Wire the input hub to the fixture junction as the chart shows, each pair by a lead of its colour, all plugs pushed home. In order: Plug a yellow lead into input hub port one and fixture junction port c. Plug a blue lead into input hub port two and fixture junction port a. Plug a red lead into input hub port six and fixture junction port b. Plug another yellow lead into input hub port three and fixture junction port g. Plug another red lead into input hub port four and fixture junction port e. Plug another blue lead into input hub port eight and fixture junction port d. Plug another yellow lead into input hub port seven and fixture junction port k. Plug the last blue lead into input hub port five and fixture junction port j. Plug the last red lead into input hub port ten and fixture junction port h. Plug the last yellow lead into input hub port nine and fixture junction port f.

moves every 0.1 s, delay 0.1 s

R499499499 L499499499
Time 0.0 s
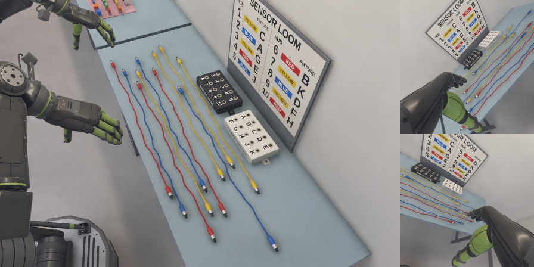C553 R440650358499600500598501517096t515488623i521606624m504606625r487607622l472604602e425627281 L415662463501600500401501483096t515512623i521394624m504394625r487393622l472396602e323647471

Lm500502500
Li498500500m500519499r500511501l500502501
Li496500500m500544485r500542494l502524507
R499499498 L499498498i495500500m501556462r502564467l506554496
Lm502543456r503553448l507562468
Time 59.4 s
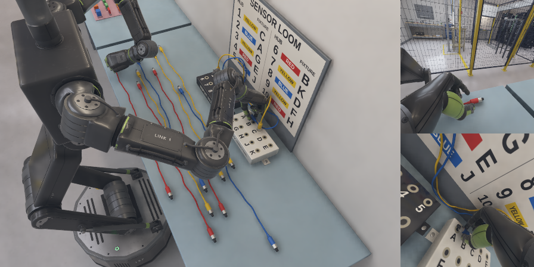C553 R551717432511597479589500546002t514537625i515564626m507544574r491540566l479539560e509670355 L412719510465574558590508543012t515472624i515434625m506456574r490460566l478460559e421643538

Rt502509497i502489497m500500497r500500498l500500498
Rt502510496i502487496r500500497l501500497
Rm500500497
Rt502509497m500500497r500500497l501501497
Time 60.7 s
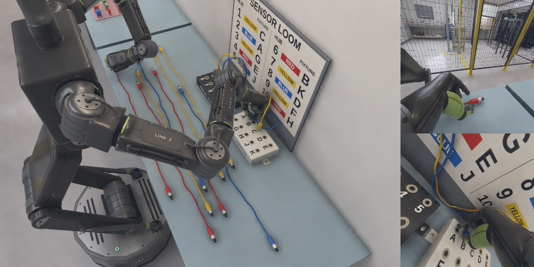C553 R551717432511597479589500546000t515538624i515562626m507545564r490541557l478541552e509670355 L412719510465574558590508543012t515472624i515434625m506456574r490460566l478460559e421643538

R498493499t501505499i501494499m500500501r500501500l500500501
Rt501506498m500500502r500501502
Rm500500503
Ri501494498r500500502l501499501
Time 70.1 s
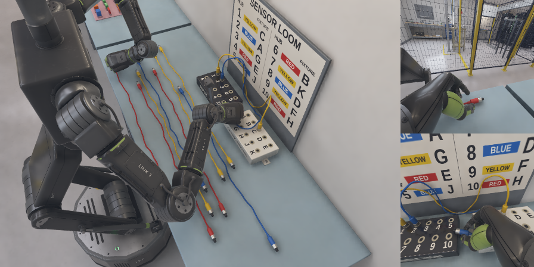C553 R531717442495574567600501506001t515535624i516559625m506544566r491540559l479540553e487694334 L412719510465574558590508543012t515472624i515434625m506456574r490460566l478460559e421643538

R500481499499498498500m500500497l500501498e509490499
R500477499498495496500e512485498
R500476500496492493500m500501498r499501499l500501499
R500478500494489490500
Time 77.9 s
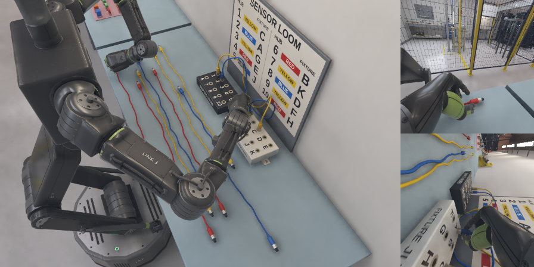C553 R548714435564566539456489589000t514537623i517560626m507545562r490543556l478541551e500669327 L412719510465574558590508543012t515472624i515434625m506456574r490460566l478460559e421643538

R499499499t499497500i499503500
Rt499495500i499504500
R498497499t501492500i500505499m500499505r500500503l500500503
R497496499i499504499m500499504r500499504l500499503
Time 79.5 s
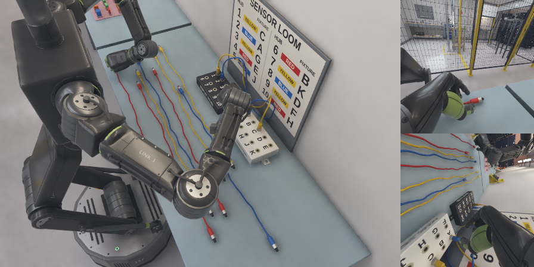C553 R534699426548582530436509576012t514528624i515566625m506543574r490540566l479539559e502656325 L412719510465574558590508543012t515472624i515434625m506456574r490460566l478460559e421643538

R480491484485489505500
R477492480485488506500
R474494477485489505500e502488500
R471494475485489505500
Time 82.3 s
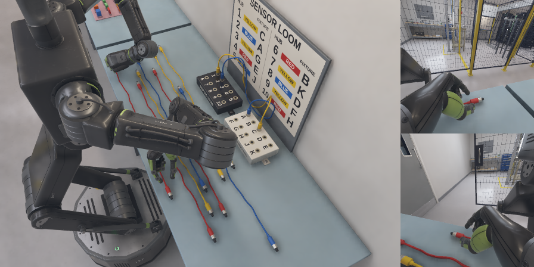C553 R477719368522574436409492460012t514528624i515566625m506543574r490540566l479539559e512653351 L412719510465574558590508543012t515472624i515434625m506456574r490460566l478460559e421643538

hold
R500499500
R500500499 L499500500
R500502494 L496502504
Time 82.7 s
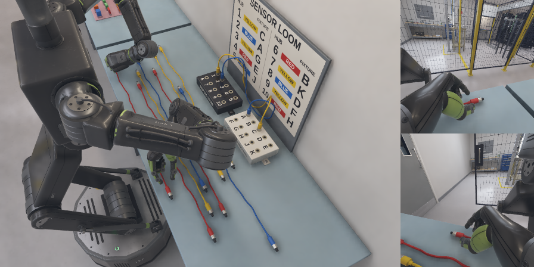C553 R477719368522574436409492460012t514528624i515566625m506543574r490540566l479539559e512653351 L412719510465574558590508543012t515472624i515434625m506456574r490460566l478460559e421643538

R500505489500499500500 L492504507
R501508489e498502495 L491507507e488507505
R501511491501499500500e498504494 L493510506e487513505
R501512494 L496511504
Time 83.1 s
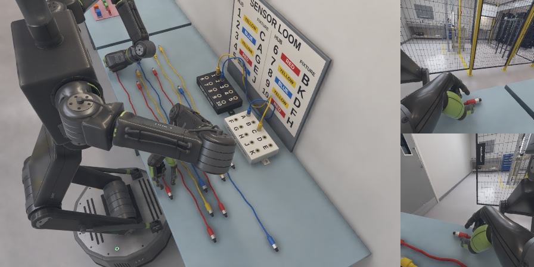C553 R478723364523574437409492458012t514528624i515566625m506543574r490540566l479539559e512654348 L409722513465574558590508543012t515472624i515434625m506456574r490460566l478460559e416646540

R500511497 L498511501
R499508499 L500509499
R499507500 L500506499
L499504499t498501500
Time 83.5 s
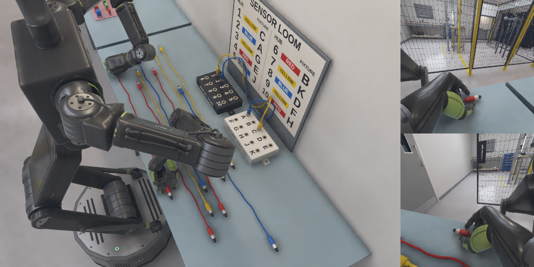C553 R478727364523574437410493458010t519529624i515566625m506543574r490540566l479539559e511656349 L409726513465574558590508543011t518471624i515434625m506456574r490460566l478460559e417648539

Lt496502500
Rt494498500
Rt493497500 Lt493502501
Rt494502500i500496500 Lt494498501i500505500
Rt495502500 Lt495498500
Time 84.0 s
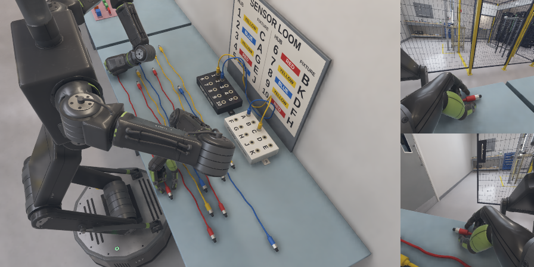C553 R478727364523574437410493458010t519529624i515566625m506543574r490540566l479539559e511657349 L409726513466574558590508543010t519471624i515435625m506456574r490460566l478460559e417649539

Ri500496500 L499502501499499500500t496496500i500505500
Rt496503500i500495500 Lt495495500i500505500
Ri500495500 Li500505500
Rt496503500i501494500 Lt495496500i500506500
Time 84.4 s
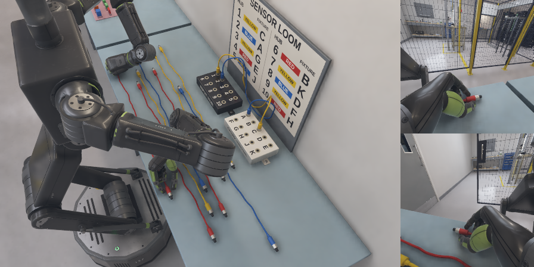C553 R478727364523574437410492458007t519531624i516562626m506543574r490540566l479539559e511657349 L409726513466574558590508544004t520467625i515440626m506456574r490460566l478460559e416649540

Rt496504500i501493500 Lt495499499i500504499
Ri501493499 Lt496493498i501507498r500500499
Rt495504500i500492499 Lt497487496i502511496m500500497r500500497l501500498
Rt496503499i500493498 Lt497483495i502514495
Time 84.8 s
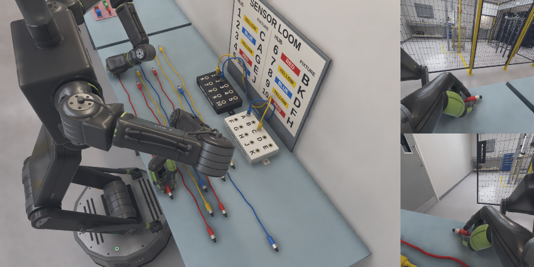C553 R478727364523574437410492458003t519533625i516559627m506543574r490540566l479539559e511657349 L409726513465574558590508544002t520467625i516442626m506456574r490460565l478460559e416649540

Rt496508497i501489496m500500498r500500498l500500499 Lm500500497r500500497l501499497
Rt497513495i502484494m501500497r500500497l501500497 Li503515495m500500497r500500497
Rt497515495 Lm500500497r500500497l500500498
R500503499m500500497r500500497 Lm500500497r500500497l500500498
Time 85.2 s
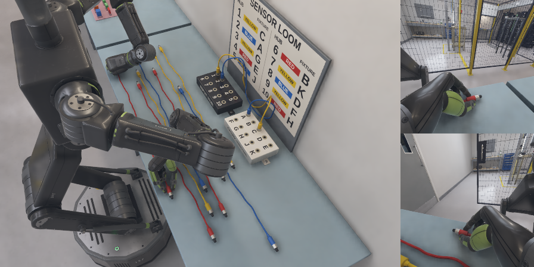C553 R478727363523574437410492458002t519533624i516557626m506543571r490540564l479539557e511657349 L409726513465574557589508544001t520465625i517442626m506456569r490460561l479460556e416649540

Rm500500497r500500497l500500498
Rm500500497l500500498 Li502516494m500500497r500500497l500499498
Ri503485494m500500497r500500497l500500498
R500502499m500500497r500500497l500501498 L499500500
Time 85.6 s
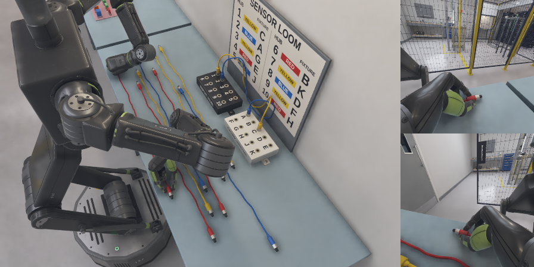C553 R478727363523574437410492458002t519533624i516557626m506544568r490540561l479540555e511657349 L409726513465574557590508544001t520465625i517442626m506456566r491460558l479459553e416649540

R499496501 L500495499m500500497r499499498l500499498
R499488502501501499500m500500497r500501497l500501498 L501488497500499498500
R498481503504504496500t499512496i501487495m500500497l500501498 L501482496500496494500t499487496i501513495m500499498
R497479503508508494500t500507498i500491497 L501479495500492490500t500492498i500509497m500499499r500498499l500500499
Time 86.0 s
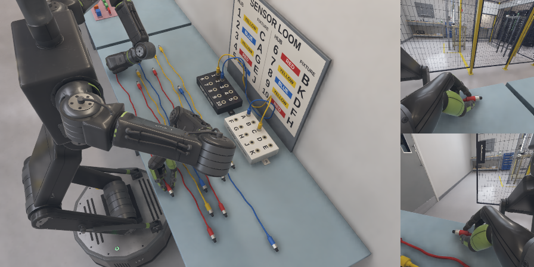C553 R478722365523575438408496460002t516533624i517557626m506544564r490541557l478541552e511654346 L410722513467576556589504546001t517465625i517442626m506456563r490459557l478458552e413646541

R498479503510510492500t501506498i500493498m500501499r499502499 L502479495501490488500t501493498i500508497r500498500
R500480504511511491500t501507498m500501501r499502500 L504480496501489486500m500500501l500501501
R503479506511512490500l500500501 L508478496501488485500i501507498r500499501
R506476508511512490500t501508498r500500501 L512475496500488485500m500501502r500500501
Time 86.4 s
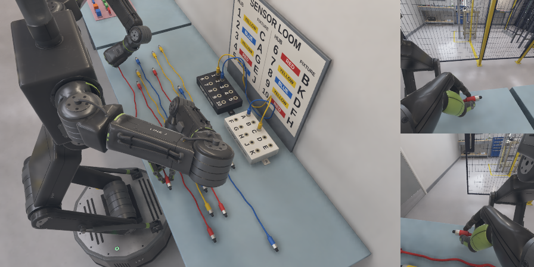C553 R478714367524581447404514477003t517533624i516557626m507545564r490543557l478541552e508646335 L412713511475581552579486560003t518466625i516442626m506455564r490458557l478459552e400639544

R509473510511512491500 L516472495500488486500t501491497i501508497
R512470511511512491500e489477481 L520469494501488486500t501492498i501508498l501500500
R514467513511511490500e489478481 L524466494501488486500
R516466514511511490500e489483485 L526465494501489486500t501491497i501509497e492485499
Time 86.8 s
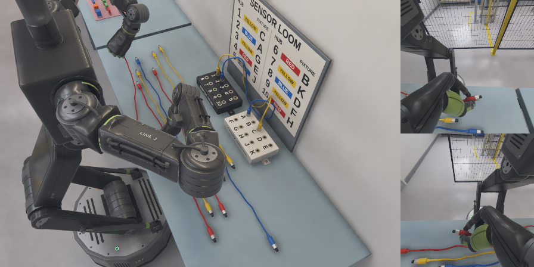C553 R483701373528586457405530498003t517533624i516558626m507545565r490542558l478541552e503637326 L422700508484586549562470573002t518466625i516441626m506456565r490458557l478459552e391634544

R518466515511512491500t502508498i501492497 L528465494501489486500t501490497i502511496m500499499e497482498
R521467515511512491500t502507498 L531466495501489485500t501492498i501509497m500499498r500499499l500499499e500481497
R526469515511511491500t502509498i501491497 L534468497500488486500m500499499
R531470515511511490500t501507498i501493498 L538469499500488486500t500493498i501507498
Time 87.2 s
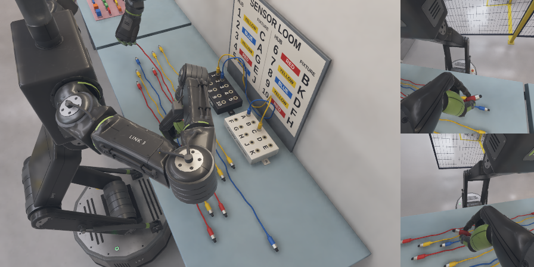C553 R493686380533588467411541521003t518533624i516557626m507545565r490542558l478541552e499631321 L436685506495588547540458582002t519466625i516442626m506455564r490457557l478458552e391627543

R537473515510511490500 L543473502501489486500t500492497i501508497l500501501
R541477514509511491500t500508498i501491498 L545477505501490486500t500491497i502510497l500501500
R545481513509510492500t500507498i501492498e500494502 L548481507501491487500t500489496i502511496e517488496
R547484512509509492500t501508498i502491497e501494504 L548484509501491488500t500488496i502512496m500500499l501499499e519488495
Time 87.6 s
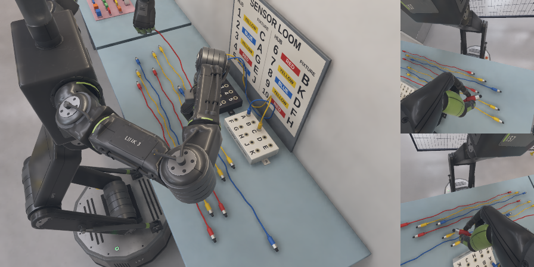C553 R512676387540588473422547541003t518533624i516558626m507545565r490542558l478541552e499628320 L456675508505588548518452586002t519466624i516442626m507455564r490457557l478459552e397621541

R548486511509508492500t501509497i502489496m500500499r500501499l501500499e503496506 L549486509501491488500t500486496i502514495e521491494
R548487511508508492500t501511497i502488496e505497508 L548487509500492489500t500485495i502515494e522493494
R548487512508508492500t501513496i502487495m500500498 L549489510500492489500t501485495e524494493
R548488513508508492500t501514496i502486495r500500499 L550489510501492488500r500500499e524495492
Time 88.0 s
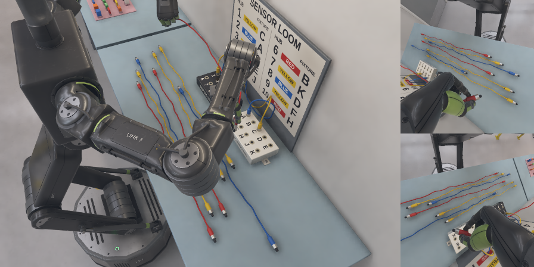C553 R534671392546586479434549557002t519534624i516557626m507545564r490543557l479541552e501627324 L479669512513586549498451587002t519465624i516442625m507455563r490457556l479458551e407618538

R547489514509508492500t501514495i503485494 L550490508501492488500e525496491
R546489516509509491500l500501499 L550490506501491488500e526497490
R541491520508509491500 L549492501501491488500e528497488
R533493527508508492500 L549494493501492489500
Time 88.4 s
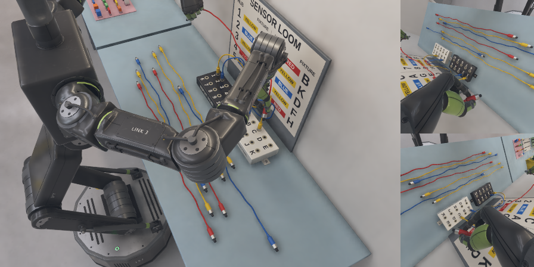C553 R555666400553583483449548571002t519534624i517557626m507545563r490543556l478542551e504626331 L501664515520583552478452585002t520465624i516442625m507455563r490457556l479458551e419616533

R517497537506505495500 L543498480501495492500
R501502545 L535503467
R490511547502500499500e510499529 L522512460499500497500e527500482
R486520541505500499500t500510497i500489496e507505519 L509520459497500495500t499488496i502512496
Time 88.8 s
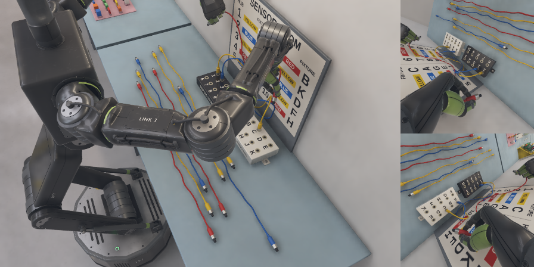C553 R558668418555582485454545576002t519534624i517557626m507545563r490543556l478542551e509625343 L518666502524582553470454584002t520465624i516442625m507455563r490457556l479458551e433615525

R487525528511501500500t500508498i500491497e504515502 L495525467493499491500t499486495i502514495
R490528516517501500500t500510497i500489496e500523485 L486528477489499488500t499485495
R494531507519501501500t500512497i502488496 L483531484487499486500
R495534504519501501500t500513496i502487496 L485533488487498486500
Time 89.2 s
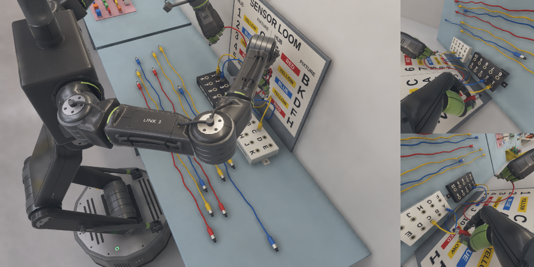C553 R554681427555584502455528585002t519534624i516557626m507545563r490543556l478542551e509633339 L515679490537583542462472588001t520465624i516442625m507455563r490457556l479458551e428621531

R497537502518502501500t500515495i502485495 L489536493487498487500
R498539500517501501500t500512496i502486495 L492539496488499488500t499487496i502513495
R498536499514501501500t500511497i502488496 L495536498490499490500t499486496i502515495
R498532498511501500500t500512496i502486495e495520491 L496532499493499493500t499487496i502513496
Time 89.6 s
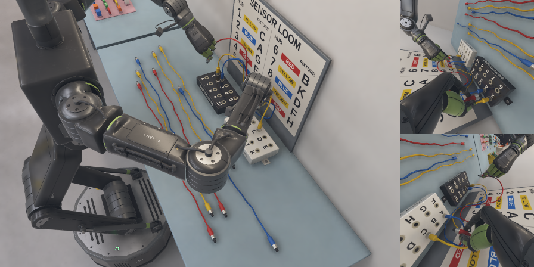C553 R554697428553582521457505590002t519534624i516557626m507545563r490543556l478542551e506646331 L513695488550582528457495590002t520465624i516442625m507455563r490457556l479458551e420635538

R498525498507500500500t500508498i502491497 L496526500496500495500t499491497i502509497
R498521498503500500500t499506498i501493498m500500501l500499501 L497521500498500497500t498494498i501507498e498514502
R498516500r500500501 L498516500m500501501r500500501l500501501
R498512500m500500502 L499512500r500501502
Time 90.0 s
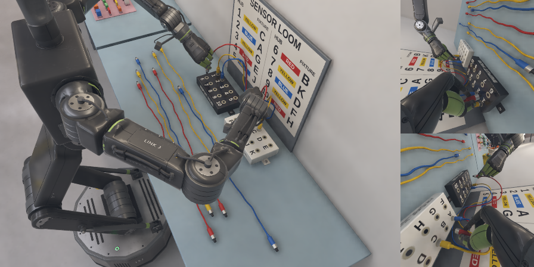C553 R553707428554580526458499591003t519533624i516558626m507545563r490543556l478542551e505651330 L512705488554580525457501590002t520466625i516442626m507455563r490457556l478458551e419642539

R498507500l501500501 L499506500m500501502
hold
hold
hold
hold
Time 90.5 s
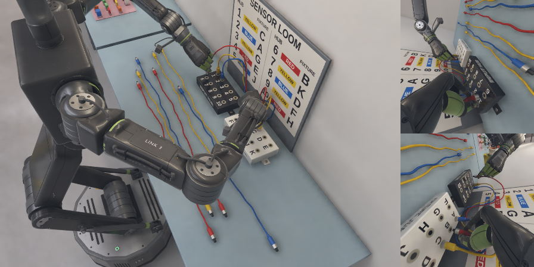C553 R553709428554580526458499591003t519533624i516558626m507545565r490543557l479541552e505652330 L512707488554580525457500590002t519466625i516441626m507456565r490458558l478459552e419643539

hold
hold
L499499500
R499498501
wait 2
